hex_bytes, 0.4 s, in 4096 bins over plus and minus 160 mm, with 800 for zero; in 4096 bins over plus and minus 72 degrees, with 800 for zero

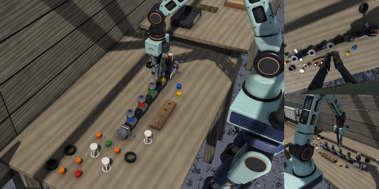R 53 842 1115, 0 100 0, 53 0 85, 11. Base. Camera 1004, -1 65 76, 100 1 0

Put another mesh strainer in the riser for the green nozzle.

8DA80386C800800800EED800800800
